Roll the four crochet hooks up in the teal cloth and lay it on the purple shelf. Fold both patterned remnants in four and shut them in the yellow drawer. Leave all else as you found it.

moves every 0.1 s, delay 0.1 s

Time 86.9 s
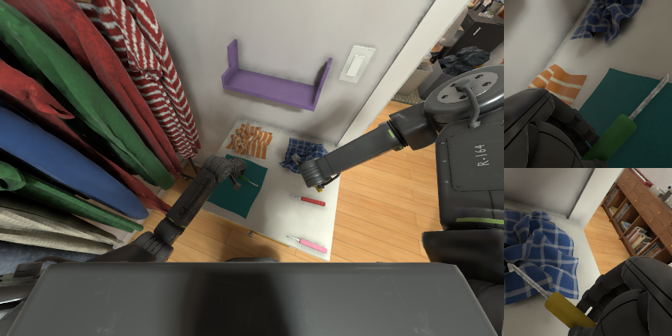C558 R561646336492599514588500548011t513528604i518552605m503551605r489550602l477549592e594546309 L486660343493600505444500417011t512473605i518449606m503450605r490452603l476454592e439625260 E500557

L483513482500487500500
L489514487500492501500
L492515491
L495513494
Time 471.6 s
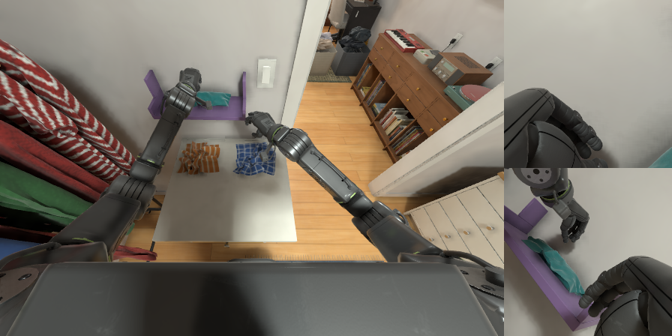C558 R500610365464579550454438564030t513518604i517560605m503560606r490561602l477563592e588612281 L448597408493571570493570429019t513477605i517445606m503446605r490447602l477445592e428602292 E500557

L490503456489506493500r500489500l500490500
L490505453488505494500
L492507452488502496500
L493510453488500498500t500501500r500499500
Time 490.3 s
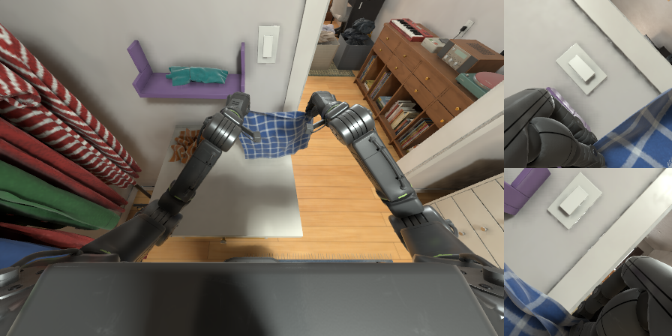C558 R548592369494585552490447584000t512531605i518541605m504540606r489538602l476540592e604604277 L496592368512579560484561423000t512466606i517456606m503460607r489462602l477460592e445616283 E500557

R501502503 L501501503 B496498500
R500501505 L500501505 B495498500
R500502507 L499501507 B493498500
R499501508 L498501508 B492497500
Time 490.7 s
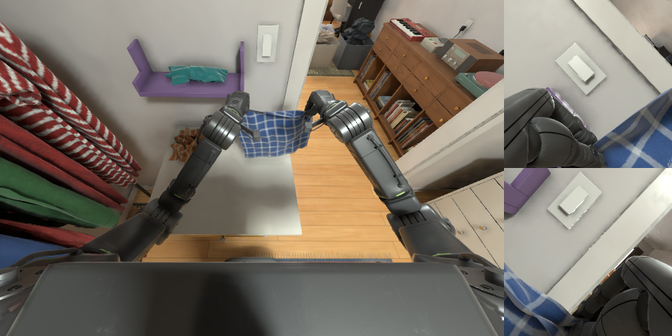C558 R547593371494585552490447584000t512531605i518541605m504540606r489538602l476540592e603604278 L495593369512579560484561423000t512466606i517456606m503460607r489462602l477460592e445615284 E500557

R498501508 L497501509 B492497500
R498501510 L498501510 B491497500
R498502512 L497501512 B490496500
R497502513 L496501513 B489495501
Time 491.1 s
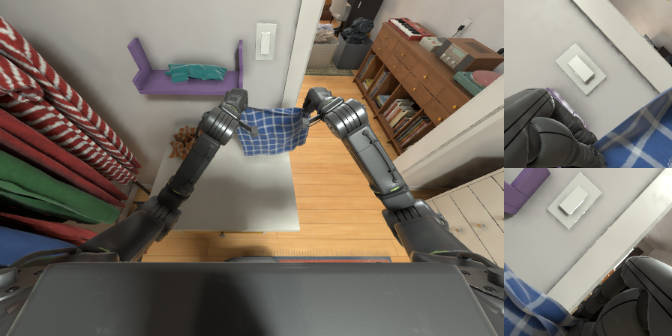C558 R546593374494585552490447585000t512531605i518541605m504540606r489538602l476540592e601604281 L494593373512579560484561423000t512466606i517456606m503460607r489462602l477460592e444614285 E500557

R497501513 L497500514 B488495501
R496501514 L497501515 B487495500
R496501515 L496501515 B487495500
R496501516 L495501516 B487495500
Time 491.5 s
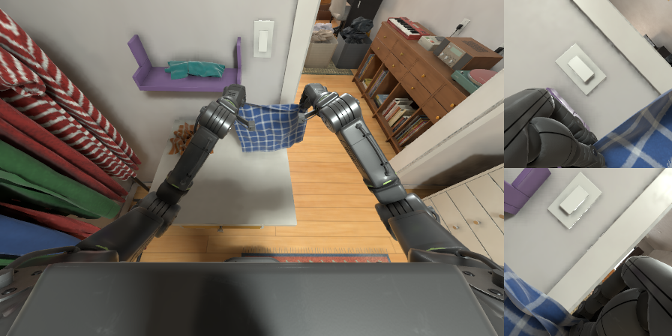C558 R544593380494585552490447584000t512531605i518541605m504540606r489538602l476540592e598603285 L492593378512579560484561423000t512466606i517456606m503460607r489462602l477460592e443612288 E500557

R495502517 L494501517 B486495500
R495502517 L494501518 B485494500
R495501517e478494522 L495501518 B485494500
R495500517 L495500518 B485494501
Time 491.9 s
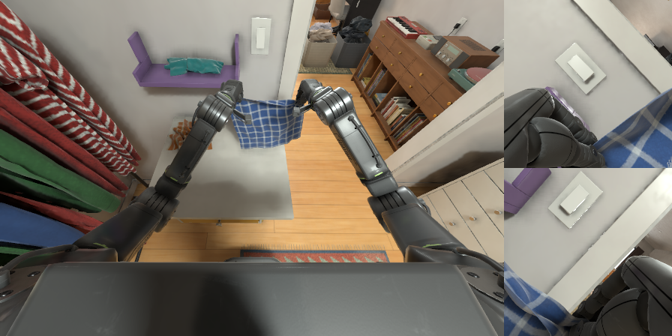C558 R542593386494585552490448585000t512531605i518541605m504540606r489538602l476540592e594602289 L490593384512579560484561423000t512466606i517456606m503460607r489462602l477460592e443610290 E500557

R495501519 L495501519 B484494501
R494502519 L494501519 B484494500
R495501519 L494501518 B484494500
R495501518 L494500518 B484494500
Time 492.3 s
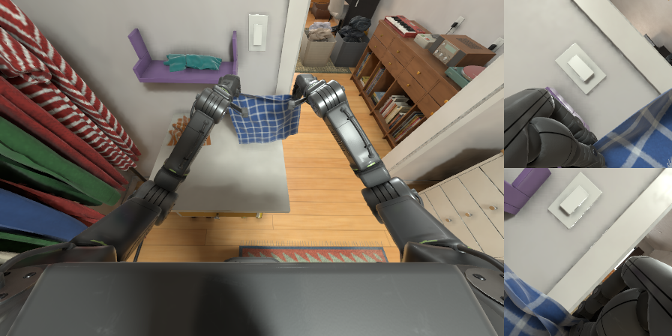C558 R539593393494585552490447585000t512531605i518541605m504540606r489538602l476540592e590600294 L487593391512579560484561423000t512466606i517456606m503460607r489462602l477460592e442607294 E500557

R495501518 L494500519 B485494500
R494501518 L495500519 B485494500
R495501518 L495501519 B485494501
R495501518 L495501518 B485494500
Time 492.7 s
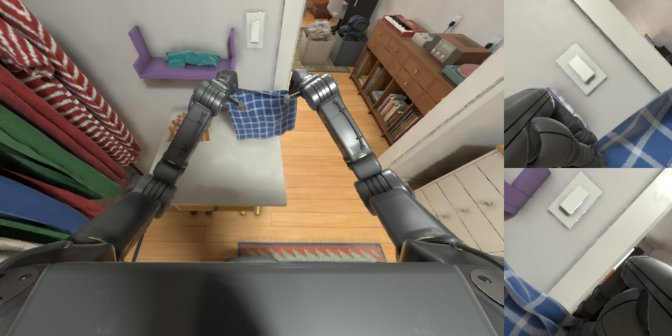C558 R536593399494585552490448585000t512531605i518541605m504540606r489538602l476540592e585598298 L485592398512579560484561423000t512466606i517456606m503460607r489462602l477460592e442604297 E500557

R494500517 L493501517 B486494500
R493501516 L493502516 B486493500
R493501515 L493501515 B487492500
R494501514 L494501514 B488492500
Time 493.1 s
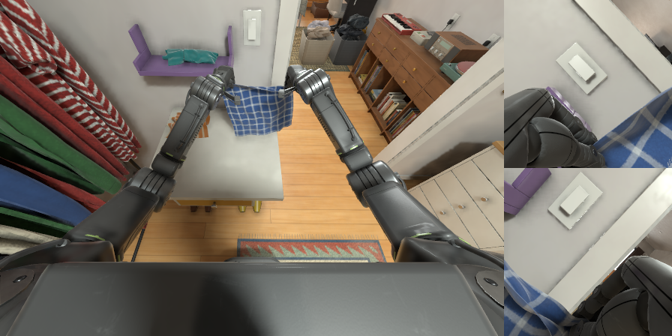C558 R533593406493585552491448585000t512531605i518541605m504540606r489538602l476540592e579595302 L481593404512579560484561423000t512466606i517456606m503460607r489462602l477460592e440601300 E500557

R495501513 L494501514 B489493500
R494501512 L494501513 B489494500
R493500511 L492501511 B490495500
R492499509 L492500509 B491496500
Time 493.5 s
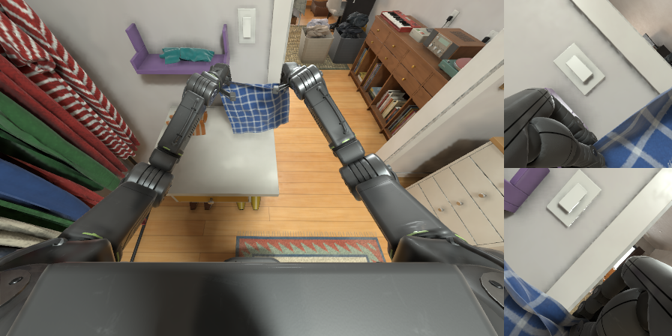C558 R528594410493585552491448585000t512531605i518541605m504540606r489538602l476540592e570593305 L476593409512579560484561423000t512466606i517456606m503460607r489462602l477460592e436598301 E500557

R493499508 L493501508 B492498500
R494501508 L495501508 B493499500
R496501507 L496501507 B494500500
R497501506 L498501506 B495500501
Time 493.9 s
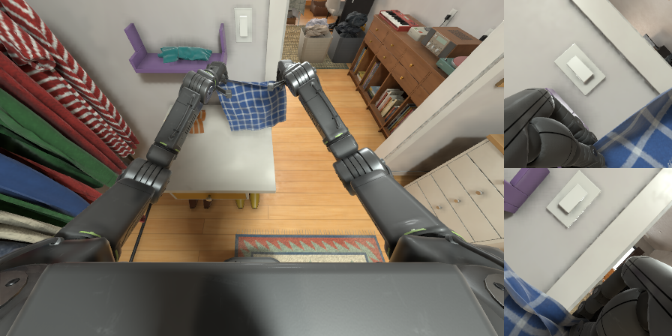C558 R525593414493585552490447584000t512531605i518541605m504540606r489538602l476540592e565591308 L473593413512579560484561423000t512466606i517456606m503460607r489462602l477460592e434596303 E500557

R499501503 L499501503 B497501500
R500500502 L500500502 B498501500
R500500501
L500500500
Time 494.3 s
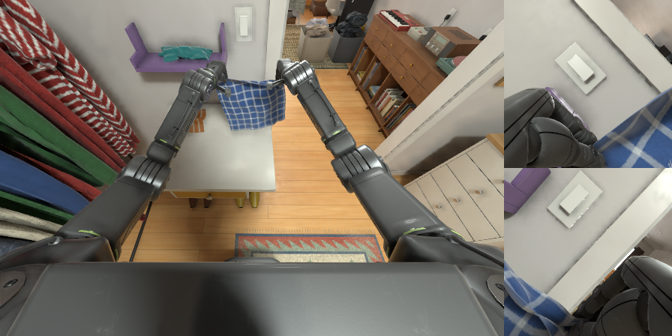C558 R524593416493585552490447585000t512531605i518541605m504540606r489538602l476540592e563589308 L472593414512579560484561423000t512466606i517456606m503460607r489462602l477460592e435595303 E500557

hold
hold
hold
hold
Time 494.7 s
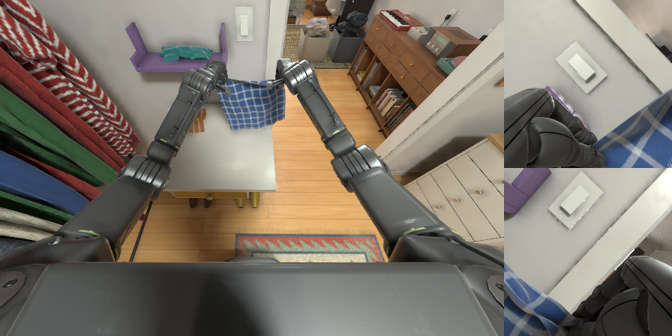C558 R524593416493585552490447585000t512531605i518541605m504540606r489538602l476540592e563589308 L472593414512579560484561423000t512466606i517456606m503460607r489462602l477460592e435595303 E500557

hold
hold
hold
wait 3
R500505494 L501503492
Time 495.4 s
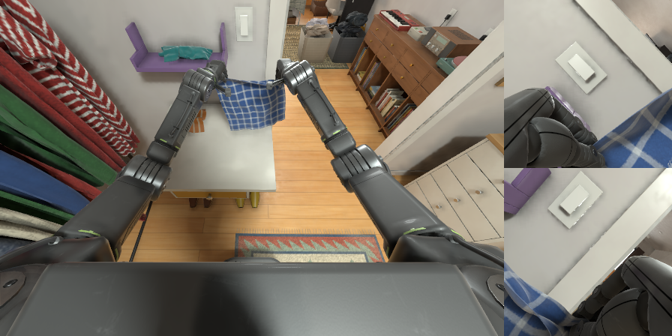C558 R524593416493585552491447584000t512531605i518541605m504540606r489538602l476540592e563589308 L472593414512579560484561423000t512466606i517456606m503460607r489462602l477460592e435595303 E500557

R500511489 L500506485
R500519483 L500510475
R500525478 L500514468
R499528475 L500518465501500500500
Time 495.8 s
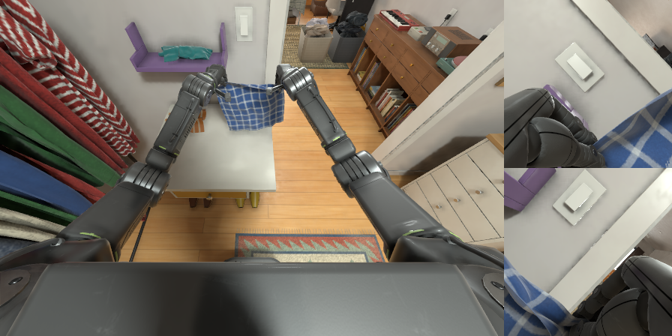C558 R524598412494585552491447584000t512531605i518541605m504540606r489538602l476540592e565592306 L472595409512579560484561423000t512466606i517456606m503460607r489462602l477460592e433598300 E500557

R499528473 L500522466
R500528472 L500525467
R500527471 L500527468
R500526471 L500527468501499500500
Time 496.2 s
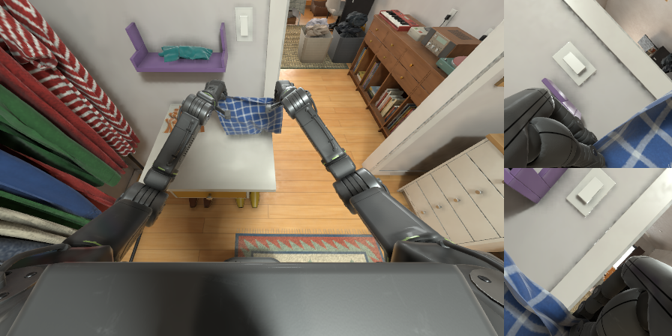C558 R524607403494585552491447584000t512531605i518541605m504540606r489538602l476540592e568601299 L472603398512578561484562423000t512466606i517456606m503460607r489462602l477460592e430607291 E500557

R500526471499500500500 L501526468
R501526471 L501526468
R501526471 L501526468
R500526470499500500500 L500526469501500499500
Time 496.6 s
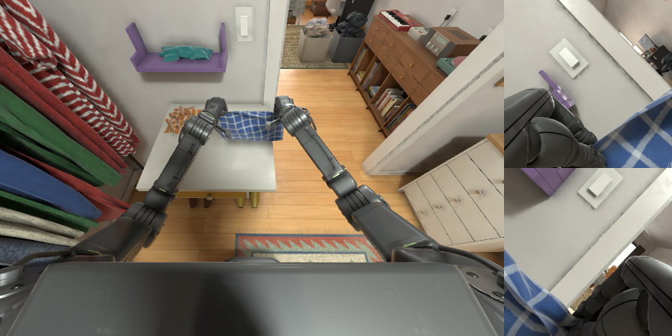C558 R524617392494585552491448585000t512531605i518541605m504540606r489538602l476540592e571611289 L472613386512578562485563424000t512466606i517456606m503460607r489462602l477460592e429617278 E500557

R500526470e508513479 L500526469
R500526471499500499500 L500526468
R500526471499500499500 L501526468501500500500
R500526471499500500500 L501526468
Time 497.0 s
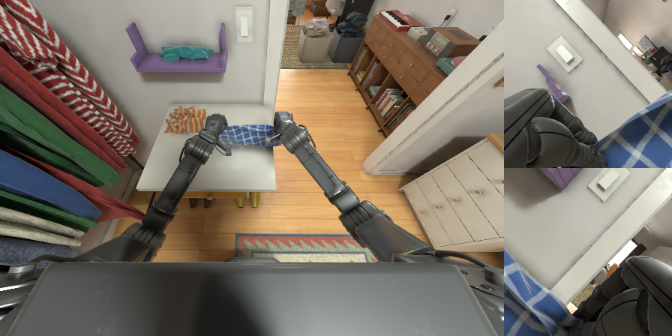C558 R524625384494586551490449585000t512531605i518541605m504540606r489538602l476540592e573615283 L472621376512577562485564424000t512466606i517456606m503460607r489462602l477460592e428622269 E500557

R500526471499500500500 L500526468501499500500
R501525470499500500500 L500525468501499500500
R500524469499500500500 L500525467501499500500
R500523468498500500500 L501525467502499500500
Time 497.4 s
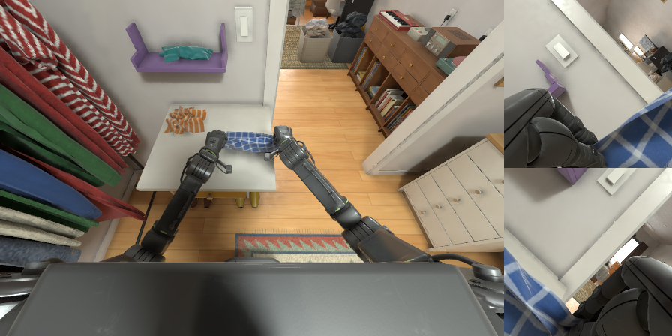C558 R524634374494586550490450586000t512531605i518541605m504540606r489538602l476540592e575619274 L472629366512576564486565425000t512466606i517456606m503460607r489462602l477460592e430626256 E500557

R500523468 L501525467
R500522468 L500525467502499500500
R500522468499500500500e507506475 L500525467
R501522467498500500500 L500524467502500500500
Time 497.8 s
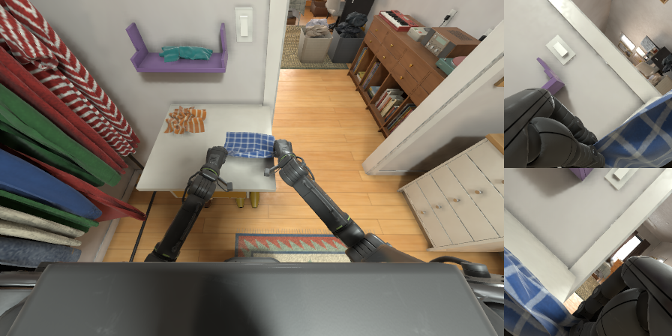C558 R524641363494587549490451587000t512531605i518541605m504540606r489538602l476540592e576623264 L472638355511575565487566426000t512466606i517456606m503460607r489462602l477460592e433628242 E500557

R500521467 L501524467502500499500
R500521467 L500524467502499499500
R500520467499500500500 L500524466502499499500
R500519466 L500523465502499500500
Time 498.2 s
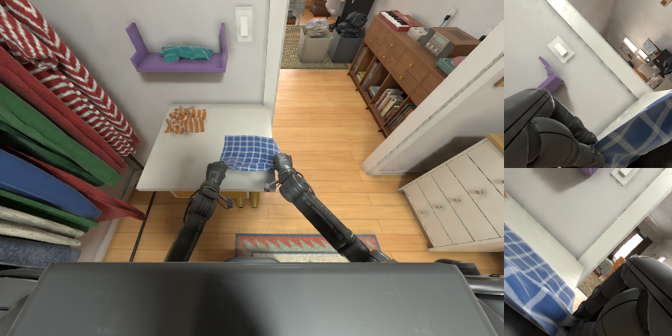C558 R524648352494588547490452587000t512531605i518541605m504540606r489538602l476540592e578625254 L473646343512573567488568428000t512466606i517456606m503460607r489462602l477460592e438628229 E500557

R500517466 L500521465503500500500
R500514471 L500517470
R500510477 L500513477502500500500
R500507486 L500508486
